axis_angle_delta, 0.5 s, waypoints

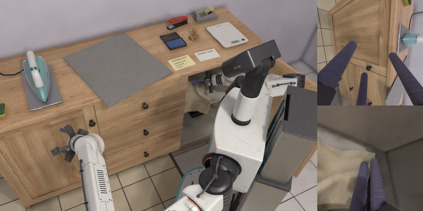R 358 -650 533, 91 4 -42, 40 23 89, 9. L 699 181 815, 72 -34 -61, 55 -26 79, 81. Camera 101 748 1855, 22 -63 -74, -94 -35 2

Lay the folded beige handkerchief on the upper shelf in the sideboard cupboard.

right position: -0.2 2.0 -4.0; rotation: 0.95 0.30 -0.06 6.5; gripper: 0.6
left position: 0.0 0.0 -0.1; rotation: -0.32 -0.78 -0.54 0.7
